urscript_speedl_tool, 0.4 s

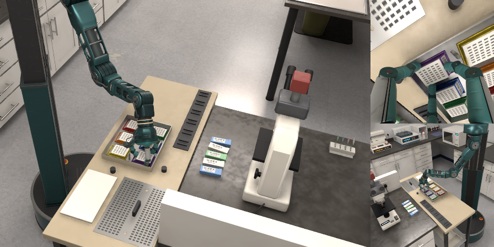R -63 1213 1153, 0 100 0, -24 0 97, 56, tips 0 -37 152, 31 18 153, -32 18 153. Base. Camera 2136, 5 66 75, 100 -8 0

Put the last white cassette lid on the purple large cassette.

speedl(in_tool([0.000, 0.000, -0.012, 0.00, 0.00, 0.00]), a=5)
rq_move(153)
set_thumb([0.000, -0.012, 0.002])
set_index([0.010, 0.006, 0.001])
set_middle([-0.011, 0.009, 0.004])
set_base([0.000, 0.000, 0.000])
